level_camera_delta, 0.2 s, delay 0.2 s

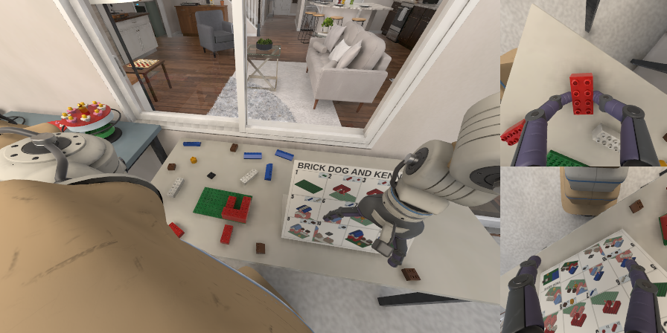R 249 396 134, 0 100 0, -74 0 67, 126, tips 0 -74 146, 0 74 147. L -421 607 326, 0 100 0, -42 0 91, 25, tips 0 19 145, 0 -22 146. Base. Head 42 48. Camera 639, 0 75 67, 100 0 0

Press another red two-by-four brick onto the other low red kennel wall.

R500500500500500500500 L562471502500483500485t500472486i500543475 B500500500 E499500
